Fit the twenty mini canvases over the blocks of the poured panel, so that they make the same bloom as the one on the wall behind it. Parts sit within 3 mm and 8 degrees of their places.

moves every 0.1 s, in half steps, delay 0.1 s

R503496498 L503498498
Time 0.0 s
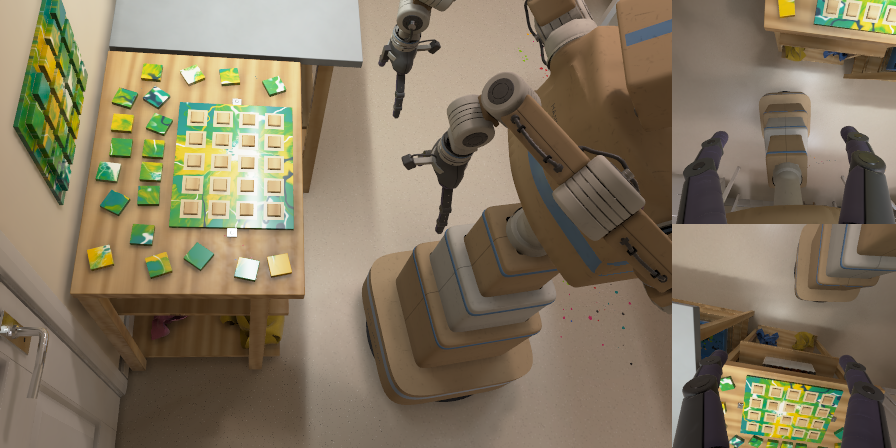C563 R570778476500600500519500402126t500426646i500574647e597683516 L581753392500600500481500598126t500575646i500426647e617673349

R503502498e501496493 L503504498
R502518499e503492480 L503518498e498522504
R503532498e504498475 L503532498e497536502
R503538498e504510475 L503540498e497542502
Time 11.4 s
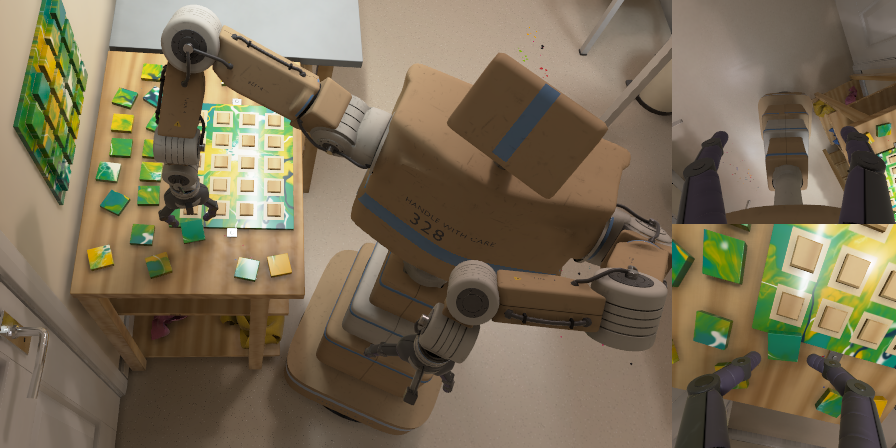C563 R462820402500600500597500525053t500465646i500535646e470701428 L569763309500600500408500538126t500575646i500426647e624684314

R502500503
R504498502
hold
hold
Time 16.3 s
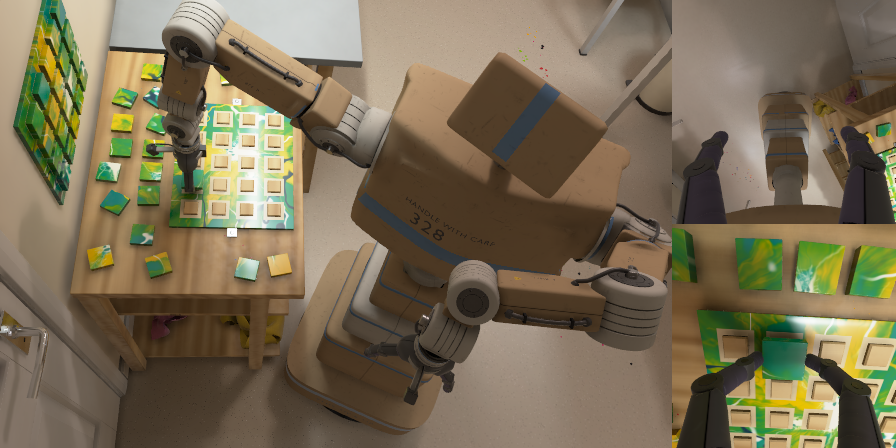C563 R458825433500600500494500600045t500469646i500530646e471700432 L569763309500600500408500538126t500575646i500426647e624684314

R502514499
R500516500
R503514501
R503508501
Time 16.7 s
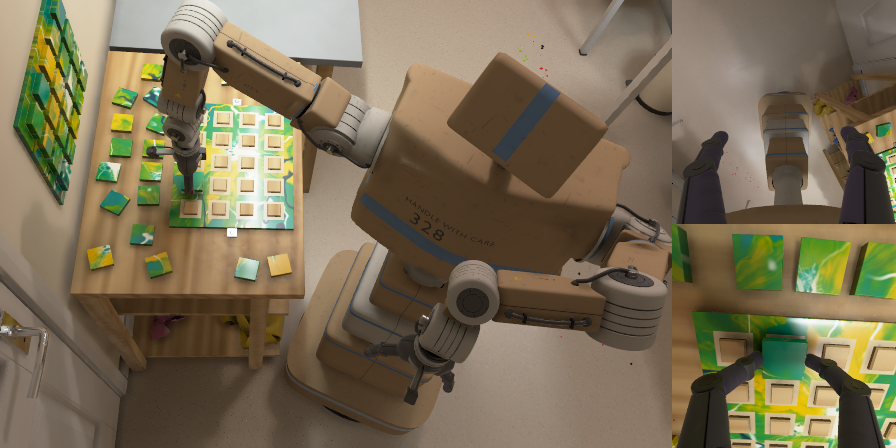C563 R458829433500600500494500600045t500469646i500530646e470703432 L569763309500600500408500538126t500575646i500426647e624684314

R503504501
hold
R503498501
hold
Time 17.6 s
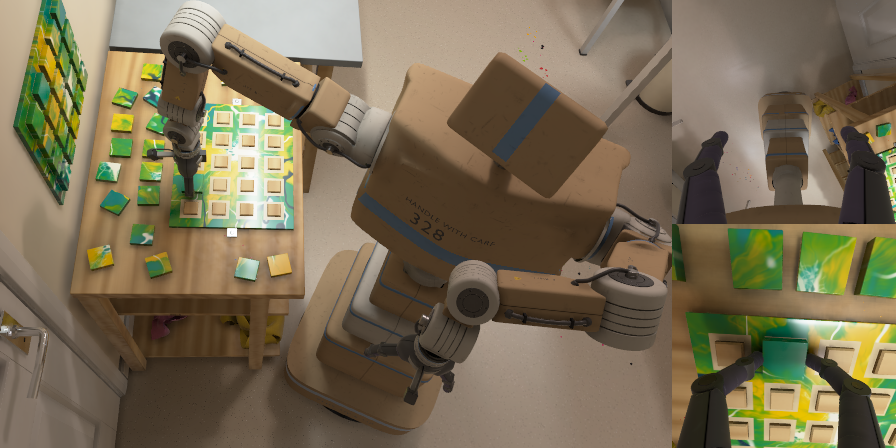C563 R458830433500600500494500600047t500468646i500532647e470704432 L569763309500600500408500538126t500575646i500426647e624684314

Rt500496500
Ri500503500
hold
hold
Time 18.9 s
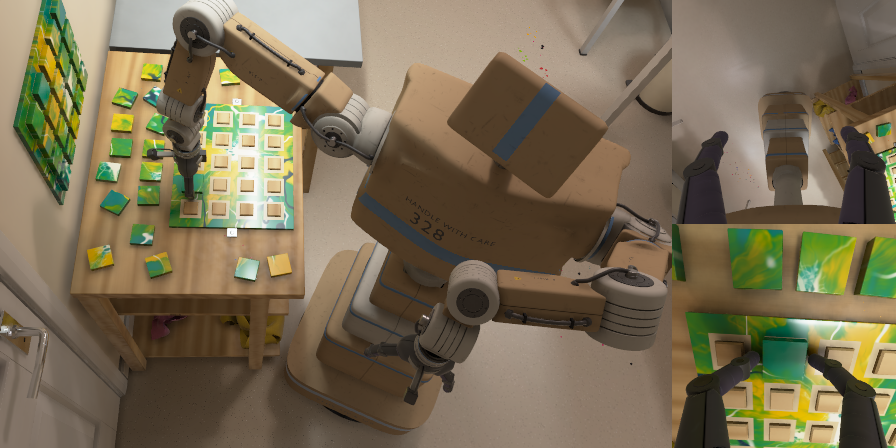C563 R458830433500600500494500600056t500463646i500536646e475707446 L569763309500600500408500538126t500575646i500426647e624684314

Re513524532
Re513526532
Re514526529
Re516526528
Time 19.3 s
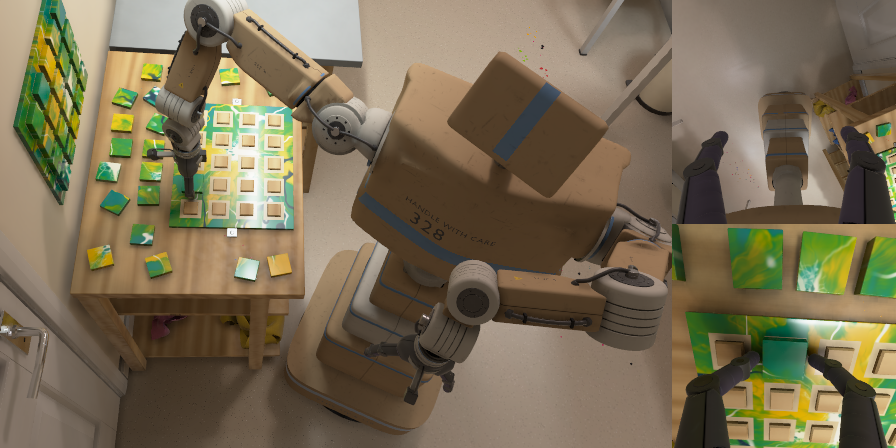C563 R458830433500600500494500600056t500463646i500536646e479712453 L569763309500600500408500538126t500575646i500426647e624683314

Re515530526
Re514532524
R500490500e514518520
R501476502
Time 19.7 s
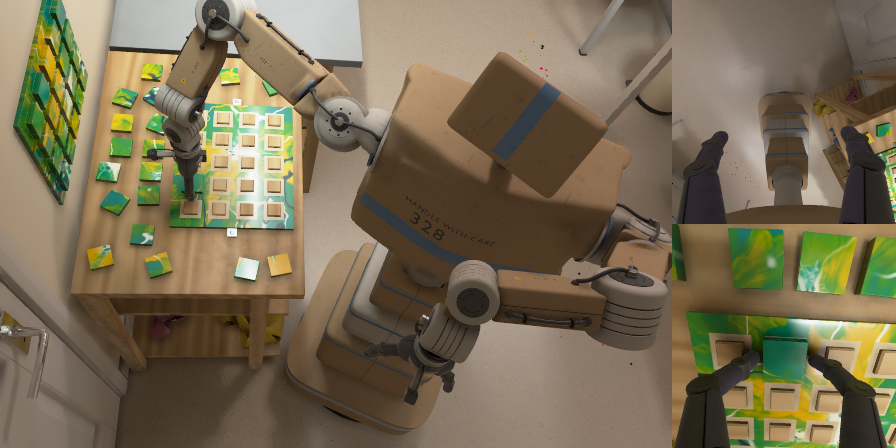C563 R458830433500600500494500600056t500463646i500536646e482716458 L569763309500600500408500538126t500575646i500426647e624683314

R497464495500504500500
R488458484500512500500
R470468464500526500500
R449482442500544500500
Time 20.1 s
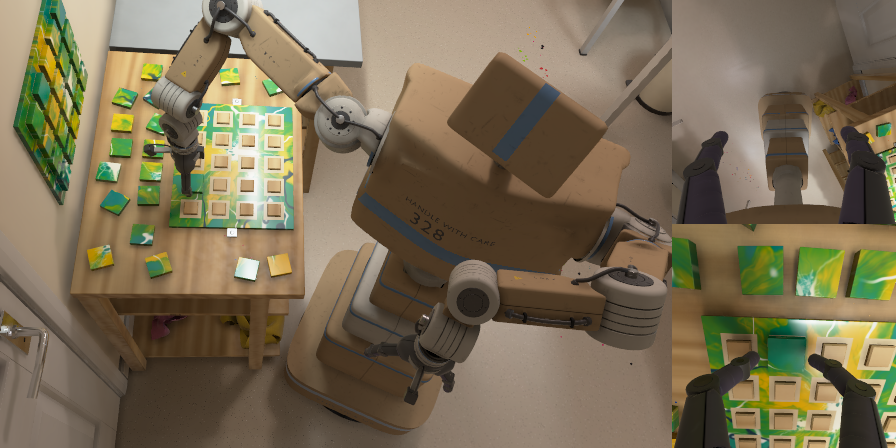C563 R456823431499600500501500600056t500463646i500536646e483715459 L569763309500600500408500538126t500575646i500426647e624684314

R432494424500556500500
R424498414500562500500
R426498413500564500500
R426496413500564500500
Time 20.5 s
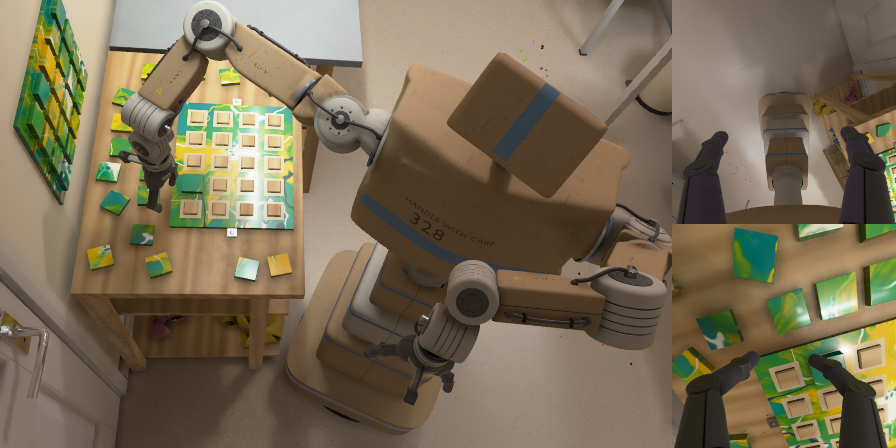C563 R443822417500600500535500594056t500463646i500536647e474721449 L569763309500600500408500538126t500575646i500426647e624684314

R425496416501564502500
R425496416501562502500
R434496425501556502500e473538380
R452498444501542502500e486524393
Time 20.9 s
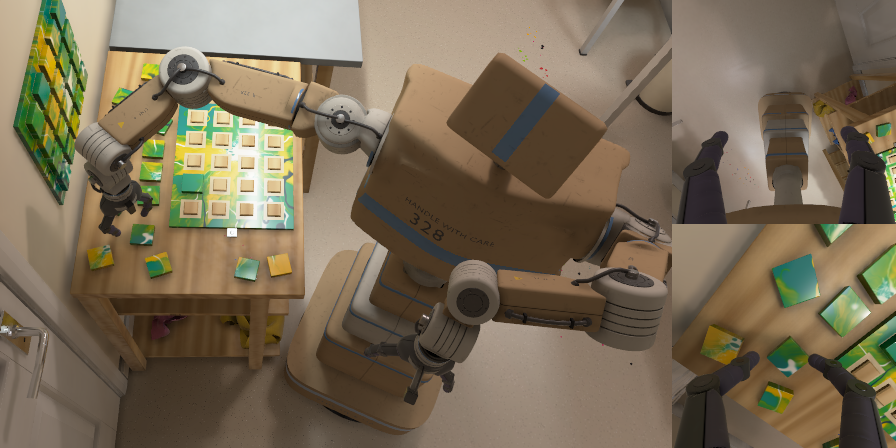C563 R426822398501600499575500566056t500463646i500536647e465731428 L569763309500600500408500538126t500575646i500426647e624684314

R459496456502534503500e496516395
R468500463501530502500e504522376
R473504469501526502500e516528369
R474506474500522504500e519528400
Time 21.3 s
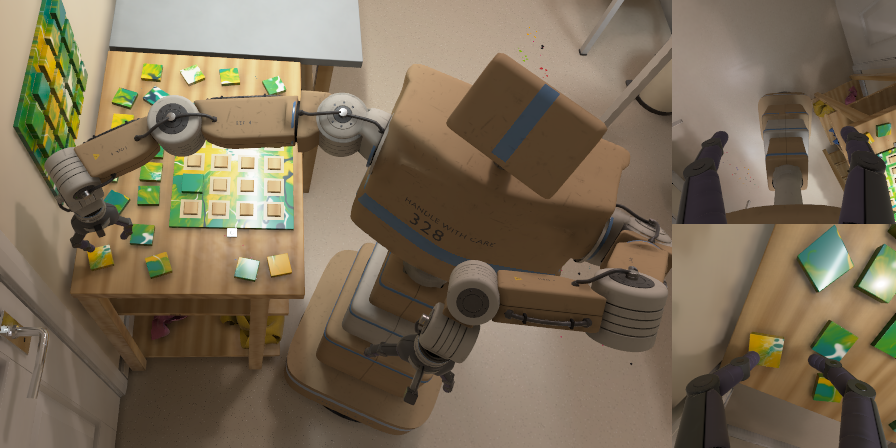C563 R417823387502600500590499543056t500463646i500536647e463735404 L569763309500600500408500538126t500575646i500426647e625683314

R479502482501514506500e515520450
R498510497
R505512504
hold
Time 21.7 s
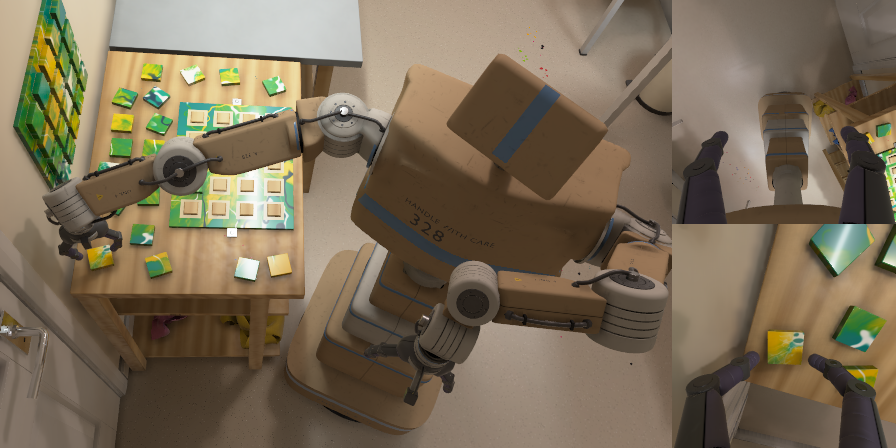C563 R412826383500600500594500533056t500463646i500536647e466740391 L569763309500600500408500538126t500575646i500426647e624683314

R506498503
hold
hold
hold
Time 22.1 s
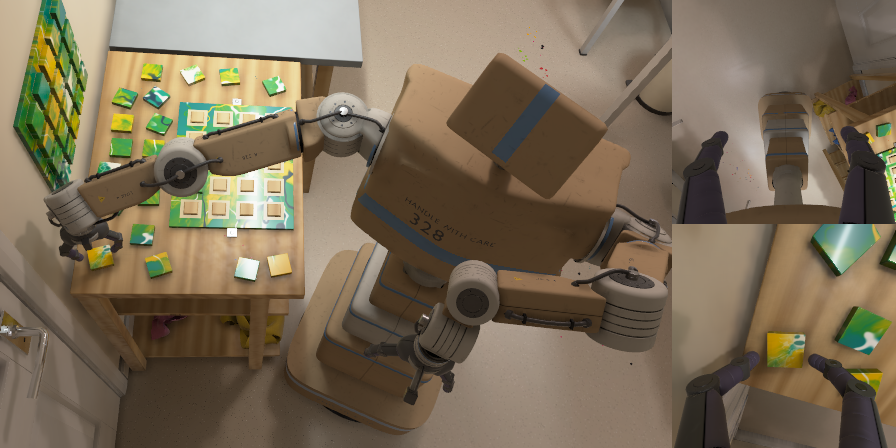C563 R412827383500600500594500533056t500463646i500536647e466740391 L569763309500600500408500538126t500575646i500426647e624683314

R509506504
R509518504
R508518502
R508514502
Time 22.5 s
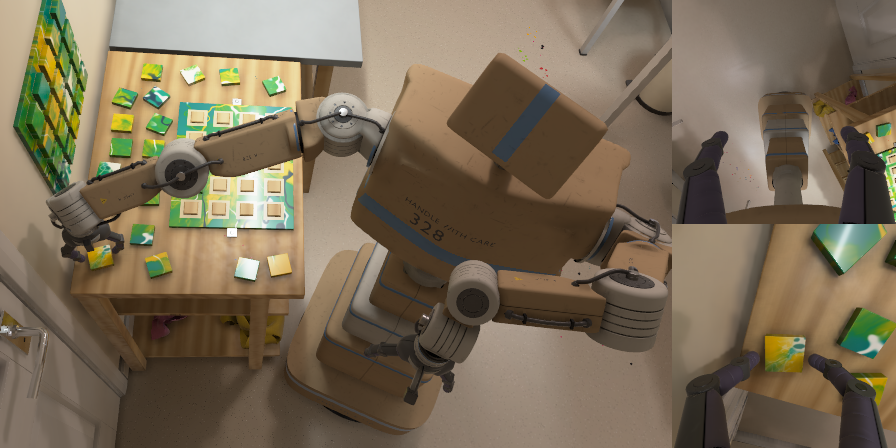C563 R412830383500600500594500533056t500463646i500536647e467743391 L569763309500600500408500538126t500575646i500426647e624683314

R506510503
R506506503
hold
hold
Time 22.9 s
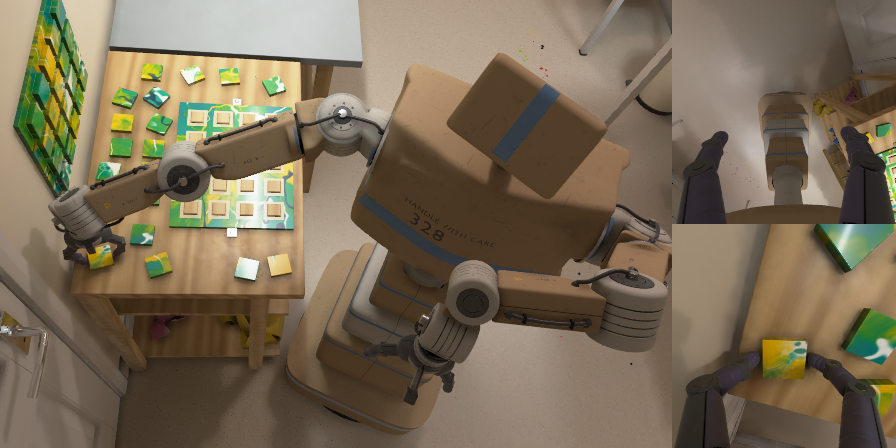C563 R412832383500600500594500533056t500463646i500536647e467744391 L569763309500600500408500538126t500575646i500426647e624683314

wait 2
Rt500506500i500494500
Rt500512500i500488500
Rt500512500i500488500
Rt500502499i500496499
Rt500505498i500489497
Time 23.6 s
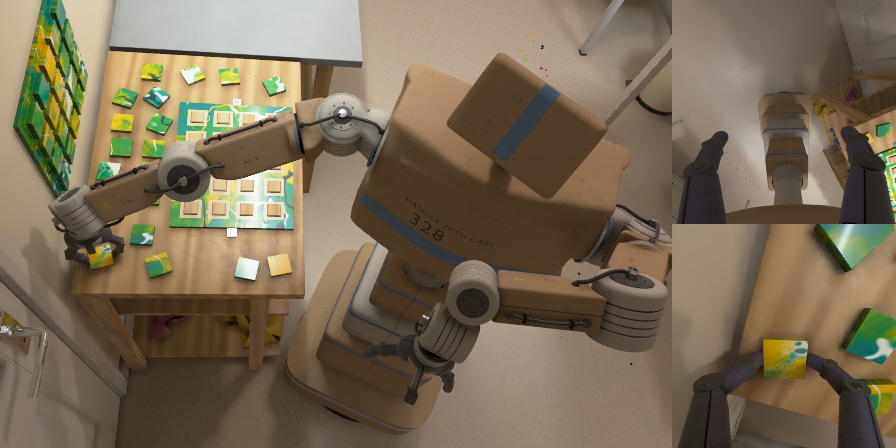C563 R412832383500600500594500533046t500470647i500532647e467744391 L569763309500600500408500538126t500575646i500426647e624683314

Rt500510497i500483495
Rt500511497
Rt500513497i500483496
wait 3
R506478503
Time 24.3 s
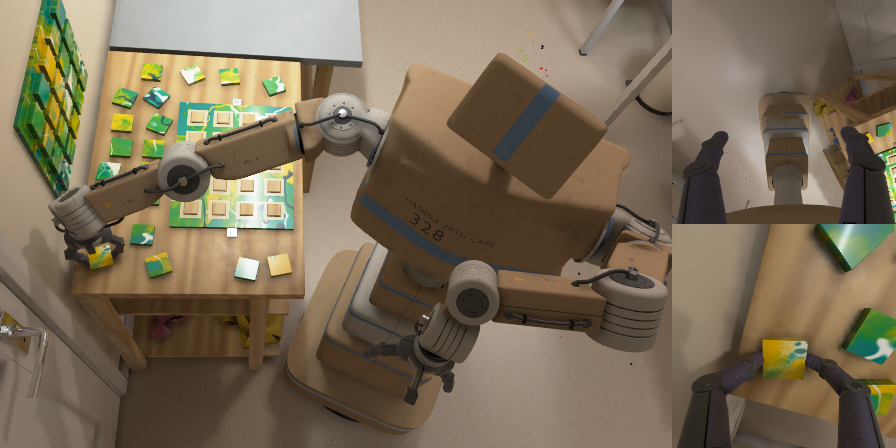C563 R412832383500600500594500533045t500469646i500531646e467744391 L569763309500600500408500538126t500575646i500426647e624683314

R507462505
R519456517500502500500e480452546
R536458530499504498500e472442596
R550466548499504498500
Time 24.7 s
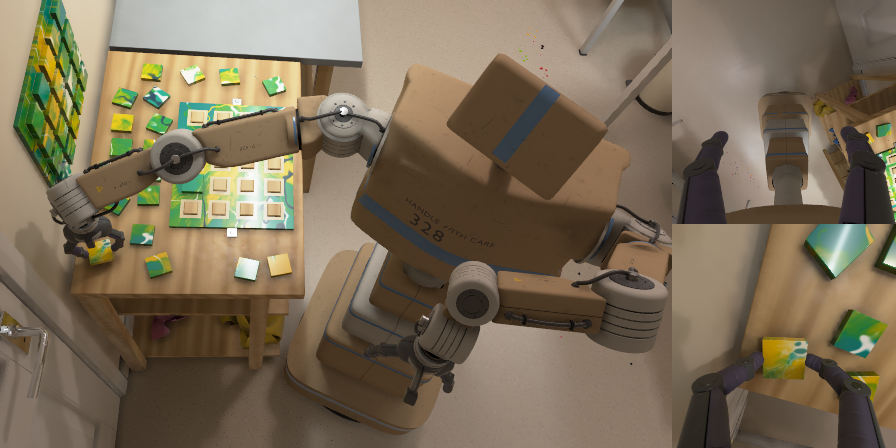C563 R414826385500600500595500532045t500469646i500531646e465738395 L569763308500600500408500538126t500575646i500426647e624683314

R561478560500506500500
R569486569500508500500
R581492583499510498500
R593496595499512498500
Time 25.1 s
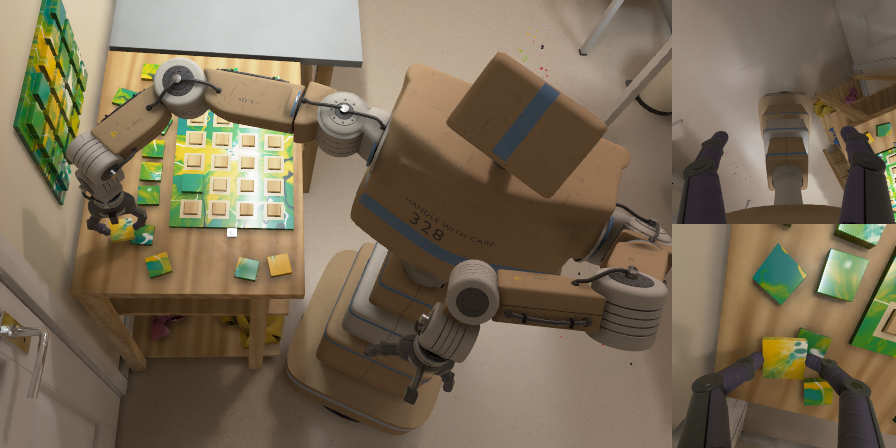C563 R426822398499600500596501527045t500469646i500531646e464730425 L569763309500600500408500538126t500575646i500426647e624683314

R595498598499512498500
R596498600501512497500e558486603
R596500602500512496500e568488595
R597500599498512497500e579486591
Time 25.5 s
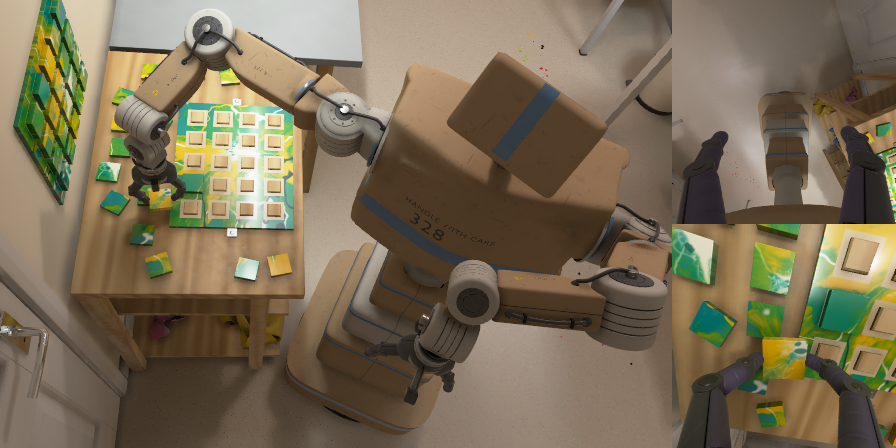C563 R445822419499600500598501517045t500469646i500531646e475726451 L569763309500600500408500538126t500575646i500426647e624684314

R595498598499512498500e586482583
R592498597501510497500e589486572
R587498593501510497500
R574502578499510498500
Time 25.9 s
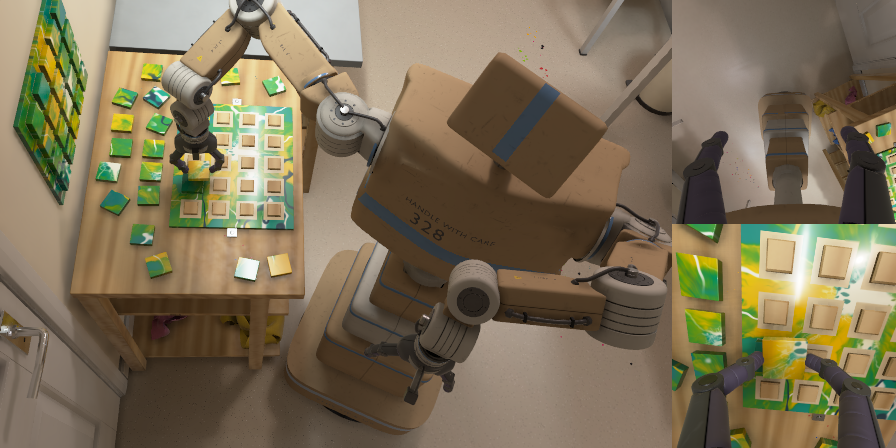C563 R466822443499600500600501508045t500469646i500531646e499722473 L569763309500600500408500538126t500575646i500426647e624684314

R555506556499508498500
R533510534e524494510
R513510515
R506508506
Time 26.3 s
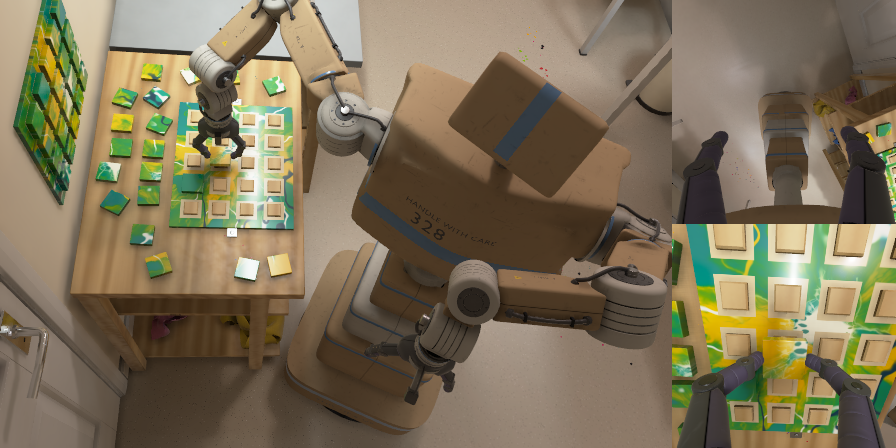C563 R474824451500600499600500505045t500469646i500531646e507720477 L569763309500600500408500538126t500575646i500426647e624684314

hold
hold
hold
R502506499
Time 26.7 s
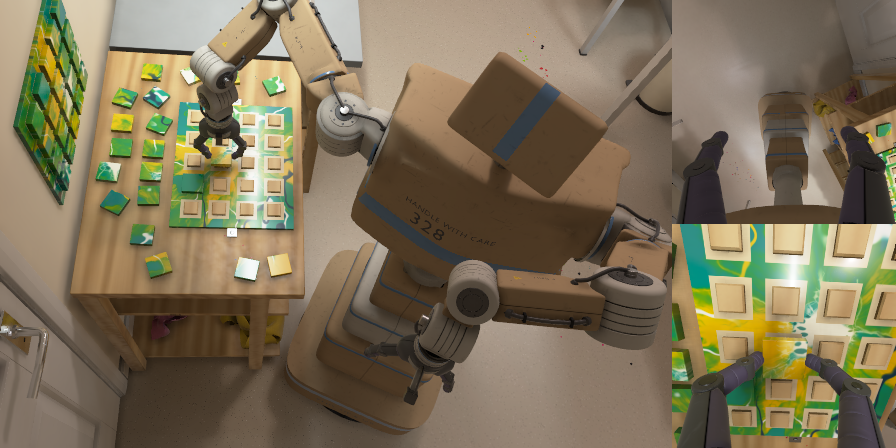C563 R474825451500600500600500505045t500469646i500531646e507720477 L569763309500600500408500538126t500575646i500426647e624684314

R500516500500502500500
R500518500
R503514501
R504508500
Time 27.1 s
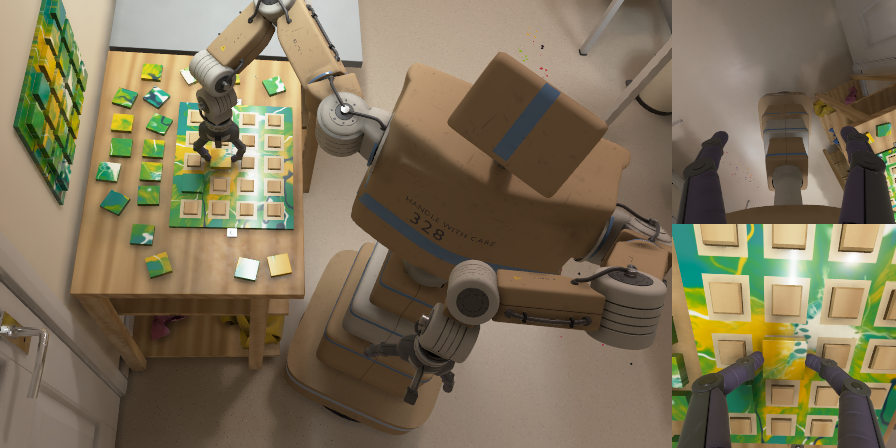C563 R474829451500600500600500504045t500469646i500531646e506723477 L569763309500600500408500538126t500575646i500426647e624684314

R503504501
hold
hold
hold
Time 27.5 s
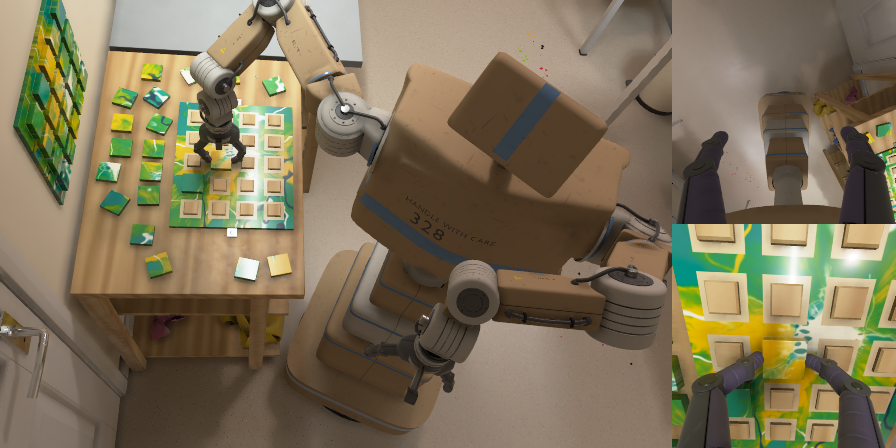C563 R474830451500600500600500504045t500469646i500531646e506723477 L569763309500600500408500538126t500575646i500426647e624684314

hold
hold
R503498501
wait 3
Rt500506499i500491499
Rt500501500i500499500
Rt500498500i500502500
Rt500496500i500504500
Rt500496500i500504500
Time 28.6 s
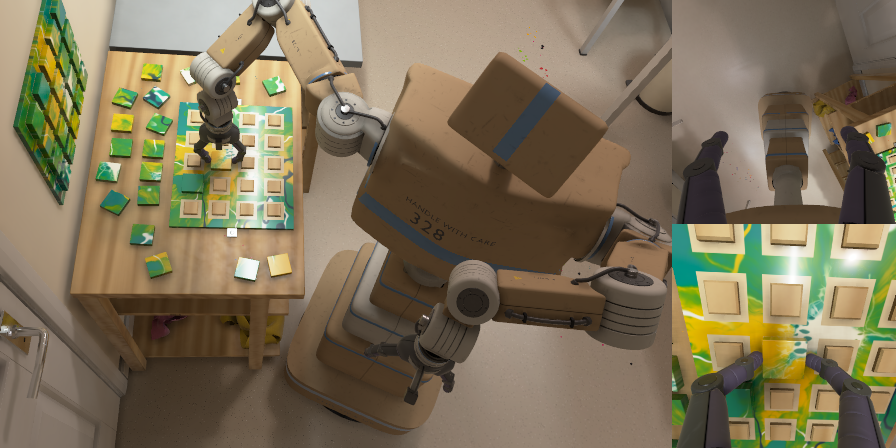C563 R474830451500600500600500504048t500468646i500532647e506723476 L569763309500600500408500538126t500575646i500426647e624684314

R503498501i500504500
hold
Ri500503500
R503490501i500503500
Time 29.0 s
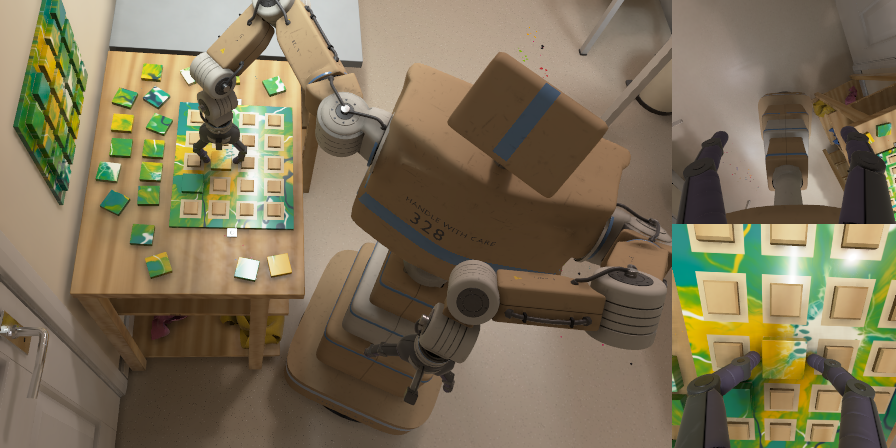C563 R474830451500600500600500504055t500464646i500535646e506724476 L569763309500600500408500538126t500575646i500426647e624684314

R503476501
R495464496t500499500i500501500
R482460489500504500500i500499500
R459470477500510500500
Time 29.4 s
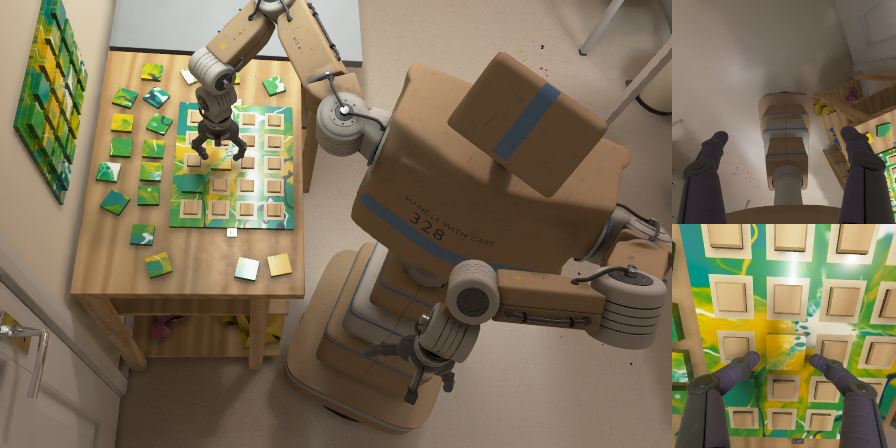C563 R472824450500600500600500503057t500463646i500537646e505720476 L569763309500600500408500538126t500575646i500426647e624684314

R434484464500516500500
R412494451500520500500e422524455
R403496447500522500500
R401496446501522502500
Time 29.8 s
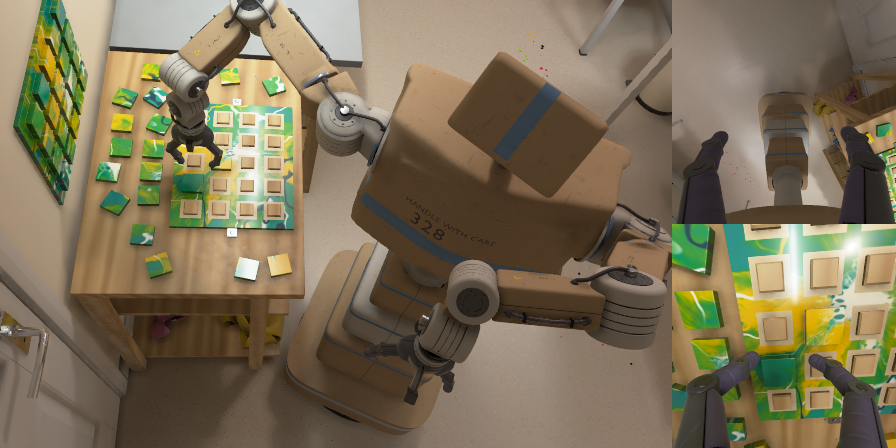C563 R455823440501600500599499489057t500463646i500537646e490723467 L569763309500600500408500538126t500575646i500426647e624684314

R402496445501522502500
R401496443501522502500
R403496447501522502500
R403496447499522503500
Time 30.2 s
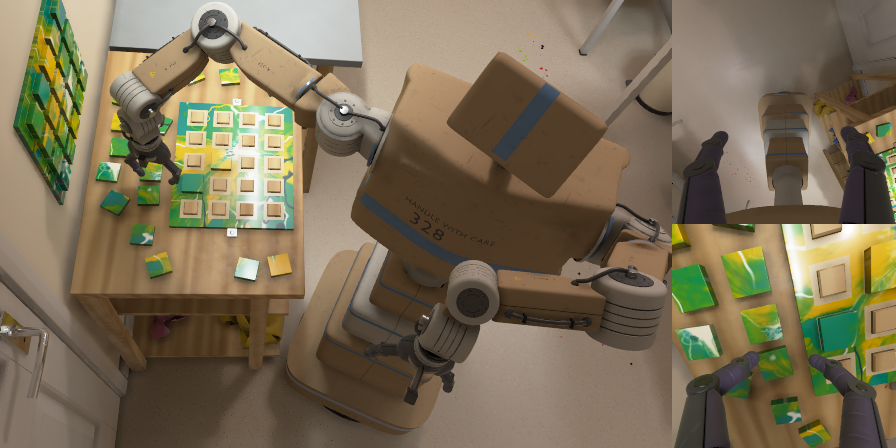C563 R433822428501600500596499472057t500463646i500537646e474726450 L569763309500600500408500538126t500575646i500426647e624684314

R411496452501520502500
R424500458501518502500
R449508471502512503500
R474514487502506503500
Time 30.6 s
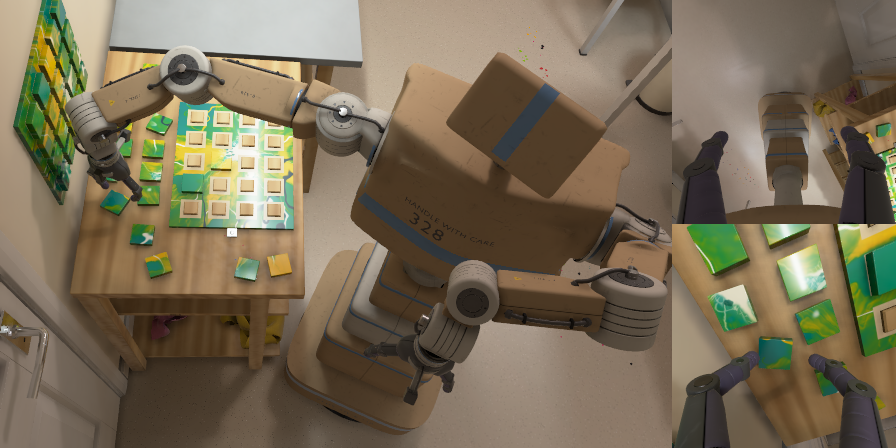C563 R417824419501600500592499460057t500463646i500537646e465731429 L569763309500600500408500538126t500575646i500426647e625684314

R492516498
R501512502
hold
hold
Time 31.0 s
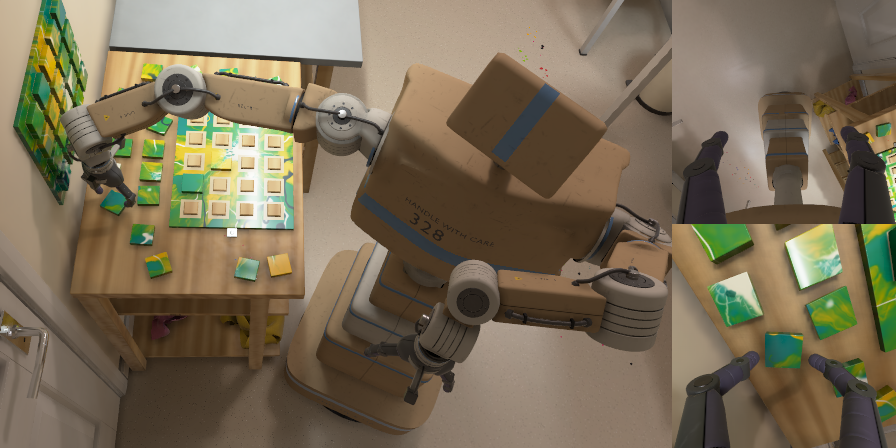C563 R415827418500600500591500459057t500463646i500537646e464733426 L569763309500600500408500538126t500575646i500426647e625684314

hold
hold
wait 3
R504506500
R504516500498502501500
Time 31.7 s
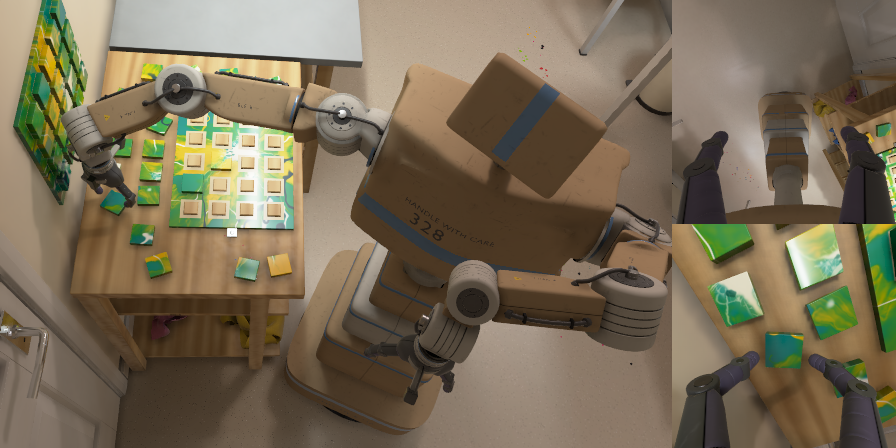C563 R415827418500600500591500459057t500463646i500537646e465733426 L569763309500600500408500538126t500575646i500426647e624684314

R505520502
R504516502
R503510501
R504506500
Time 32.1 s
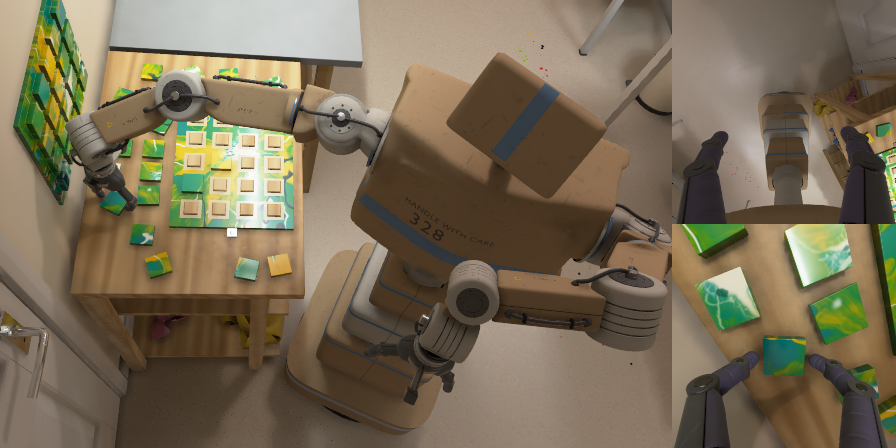C563 R415832418500600500591500459057t500463646i500537646e464735425 L569763309500600500408500538126t500575646i500426647e624684314

hold
hold
hold
Rt500512500i500488500
hold
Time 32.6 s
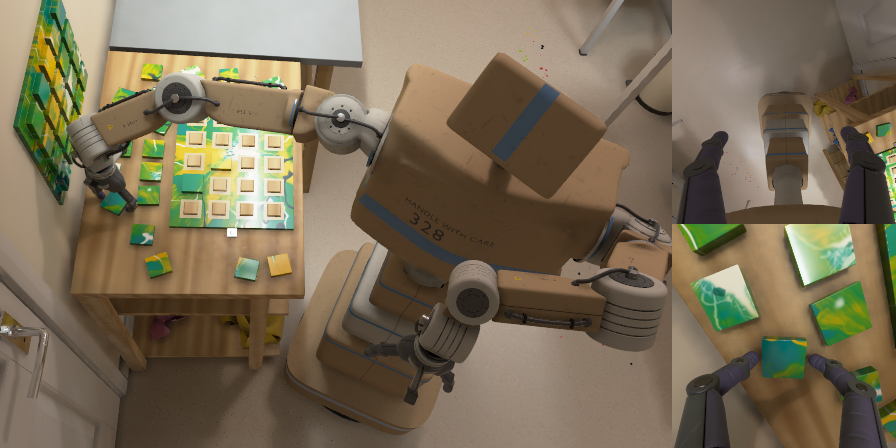C563 R415832418500600500591500459056t500464646i500536646e464735424 L569763309500600500408500538126t500575646i500426647e624684314

Rt500507500i500489500
Rt500502498i500495498
Rt500507497i500488497
Rt500511496i500484495
Ri500485496
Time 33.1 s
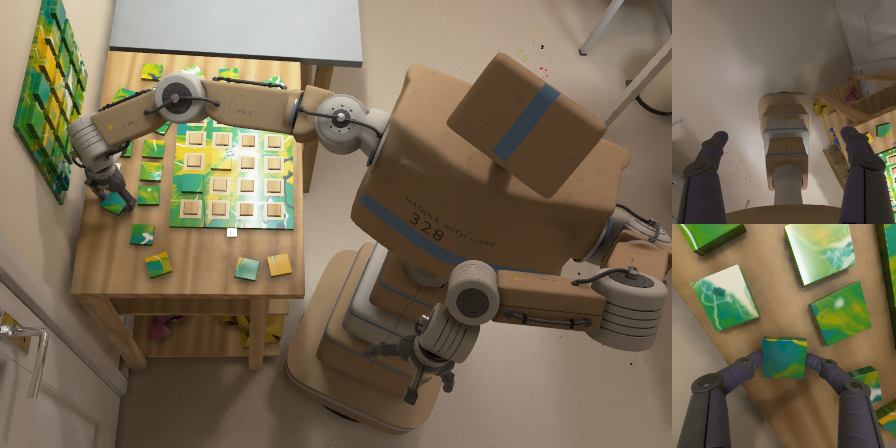C563 R415832418500600500591500459046t500469646i500531647e464735424 L569763309500600500408500538126t500575646i500426647e624684314

Rt500512498i500483496
hold
hold
R505480502
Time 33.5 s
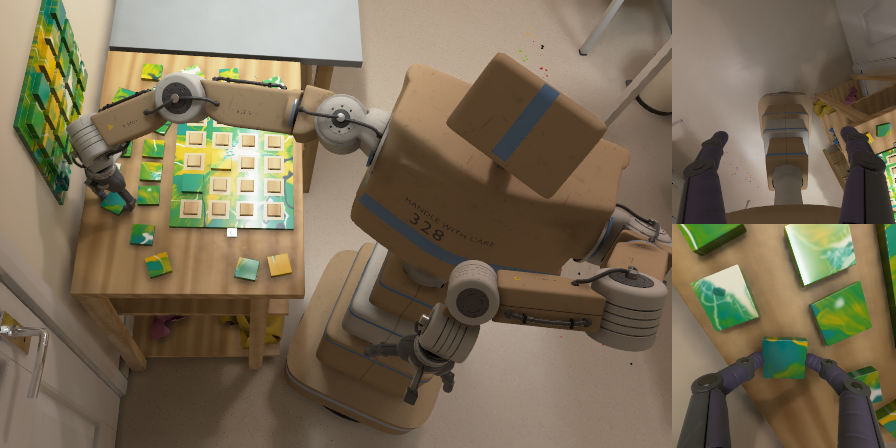C563 R415832418500600500591500459045t500469646i500531646e464735424 L569763309500600500408500538126t500575646i500426647e624684314

R506462503
R513454515500506500500
R524456535500516500500
R544468562500530500500
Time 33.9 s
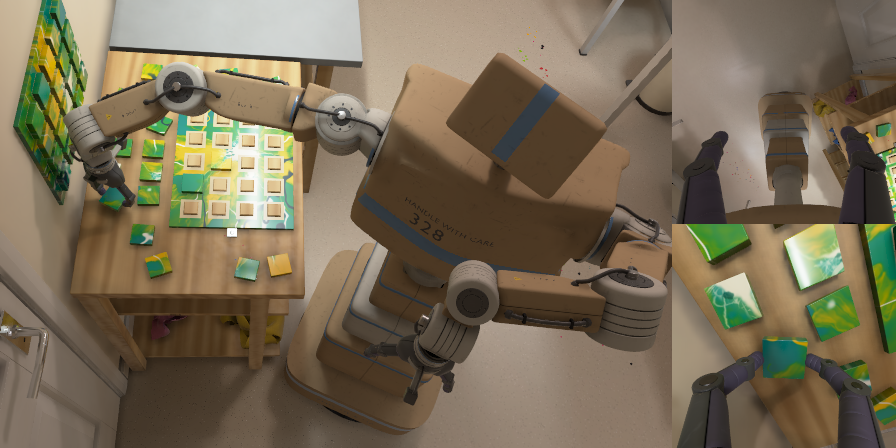C563 R416825420499600500590500456045t500469646i500531646e466731432 L569763309500600500408500538126t500575646i500426647e624684314

R562478589500544500500e542478598
R571488605500550500500
R575496612499554498500
R576496613499554498500
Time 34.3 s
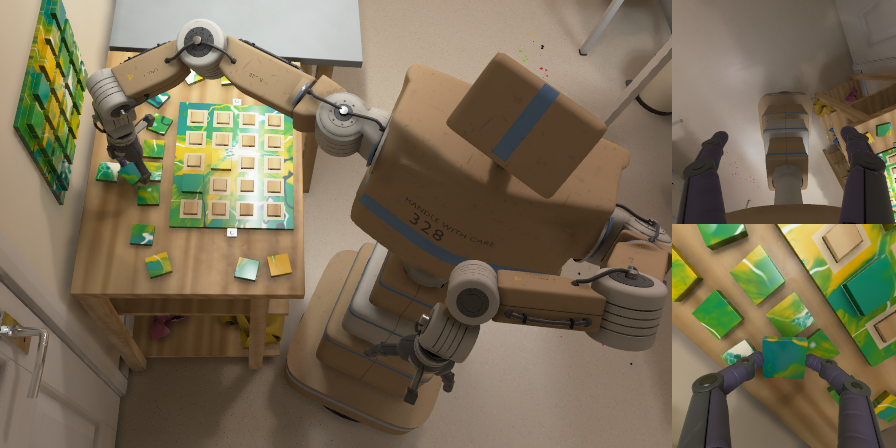C563 R426822436499600500574501433045t500469646i500531646e474727449 L569763309500600500408500538126t500575646i500426647e624684314

R575496612499556498500e568498579
R574496610499554498500e569506565
R575498612499554498500
R570498608500552500500
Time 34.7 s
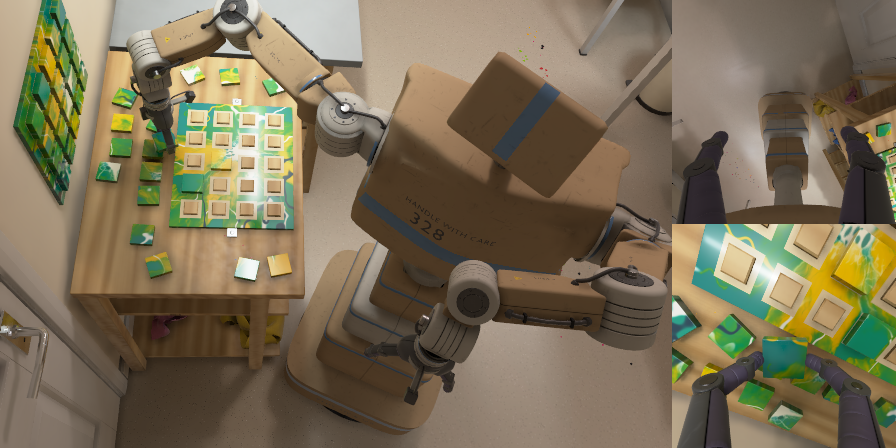C563 R444822464500600500537500407045t500469646i500531646e494726470 L569763309500600500408500538126t500575646i500426647e624684314

R564498597502546499500
R549502571502534499500
R533506546500522500500
R514510520500510500500
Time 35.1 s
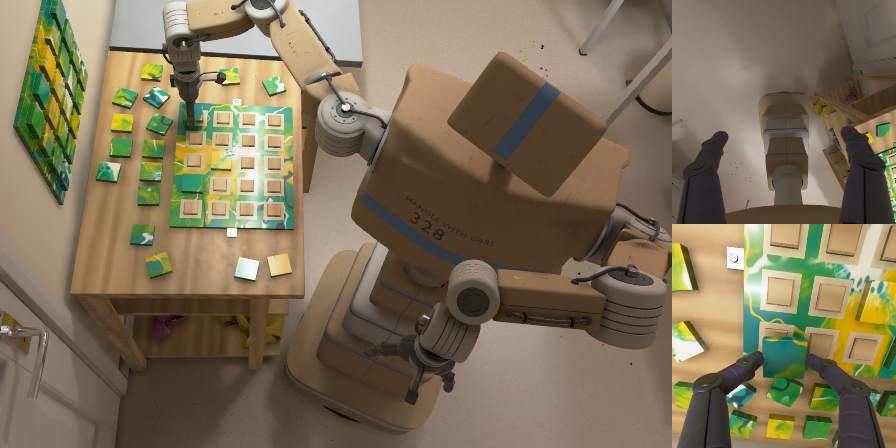C563 R455823481500600500509500400045t500469646i500531646e502726475 L569763309500600500408500538126t500575646i500426647e624684314

R504510507
hold
hold
hold
